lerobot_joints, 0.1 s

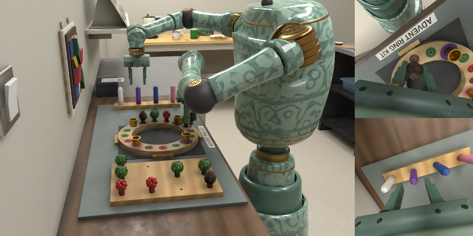R joints 105 61 -106 94 -116 95 99, 502 -374 136, 0 0 -100, -100 8 0, 48. L joints 75 10 -87 114 110 -122 -84, 329 -17 85, 0 0 -100, 73 68 0, 31. Torso joints 307. Base. Camera 564 1165 557, -14 -92 -36, -99 16 0
{"right_j1.pos": 105.1, "right_j2.pos": 61.1, "right_j3.pos": -106.5, "right_j4.pos": 94.3, "right_j5.pos": -116.1, "right_j6.pos": 94.8, "right_j7.pos": 98.7, "right_grip.pos": 44, "left_j1.pos": 74.7, "left_j2.pos": 10.4, "left_j3.pos": -86.6, "left_j4.pos": 114.1, "left_j5.pos": 110.2, "left_j6.pos": -121.7, "left_j7.pos": -83.9, "left_grip.pos": 28, "t1.pos": 306.7, "forward.pos": 0.0, "left.pos": 0.0, "turn_left.pos": 0.0}

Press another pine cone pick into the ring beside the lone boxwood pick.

{"right_j1.pos": 104.9, "right_j2.pos": 61.1, "right_j3.pos": -106.5, "right_j4.pos": 94.2, "right_j5.pos": -116.0, "right_j6.pos": 94.6, "right_j7.pos": 98.7, "right_grip.pos": 44, "left_j1.pos": 74.0, "left_j2.pos": 10.7, "left_j3.pos": -86.5, "left_j4.pos": 114.1, "left_j5.pos": 109.3, "left_j6.pos": -121.7, "left_j7.pos": -84.4, "left_grip.pos": 19, "t1.pos": 307.3, "forward.pos": -0.1, "left.pos": -0.1, "turn_left.pos": 0.0}
